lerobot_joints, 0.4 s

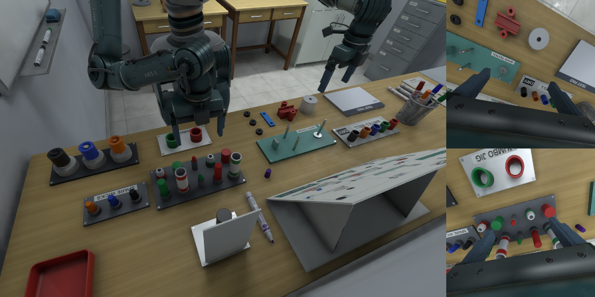R joints 24 22 -26 104 32 -115 45, 430 -197 130, 1 0 -100, 23 97 0, 104. L joints 54 47 -57 95 67 -96 39, 480 270 178, 0 0 -100, 0 100 0, 110. Torso joints 508. Base. Camera 785 -370 531, -53 38 -75, 54 84 4
{"right_j1.pos": 24.4, "right_j2.pos": 21.8, "right_j3.pos": -25.6, "right_j4.pos": 104.1, "right_j5.pos": 32.2, "right_j6.pos": -114.9, "right_j7.pos": 45.1, "right_grip.pos": 94, "left_j1.pos": 53.9, "left_j2.pos": 47.0, "left_j3.pos": -56.9, "left_j4.pos": 94.6, "left_j5.pos": 66.7, "left_j6.pos": -96.4, "left_j7.pos": 39.2, "left_grip.pos": 100, "t1.pos": 508.3, "forward.pos": 0.0, "left.pos": 0.0, "turn_left.pos": 0.0}

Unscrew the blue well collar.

{"right_j1.pos": 15.4, "right_j2.pos": 40.7, "right_j3.pos": -20.3, "right_j4.pos": 115.0, "right_j5.pos": 46.5, "right_j6.pos": -110.0, "right_j7.pos": 66.8, "right_grip.pos": 89, "left_j1.pos": 53.9, "left_j2.pos": 47.0, "left_j3.pos": -56.9, "left_j4.pos": 94.7, "left_j5.pos": 66.7, "left_j6.pos": -96.5, "left_j7.pos": 39.2, "left_grip.pos": 100, "t1.pos": 507.8, "forward.pos": -0.1, "left.pos": -0.1, "turn_left.pos": 0.0}
